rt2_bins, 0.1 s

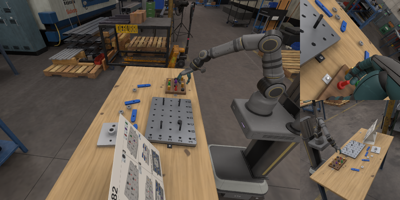R 519 -139 99, 0 1 -100, 100 0 0, 34, tips 13 16 105, 17 63 106, 3 63 105. Base. Camera 656 762 633, 9 -79 -61, -99 -10 -1

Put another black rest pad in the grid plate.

0 128 127 118 128 128 128 147 128 128 128 128 128 128 128 128 128 128 128 128
